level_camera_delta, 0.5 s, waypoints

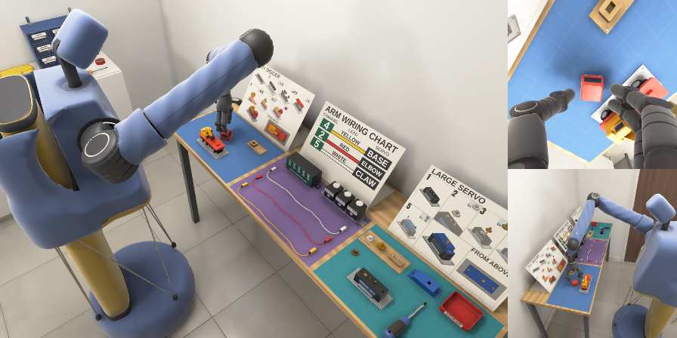R -144 1076 1451, -1 100 -2, -28 -2 -96, 59, tips 0 -42 177, 15 40 178, -15 40 178. Base. Camera 1154, 0 69 72, 100 0 0

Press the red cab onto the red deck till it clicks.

R500532501500501499502t500499500i500501500m500500500 B500500500
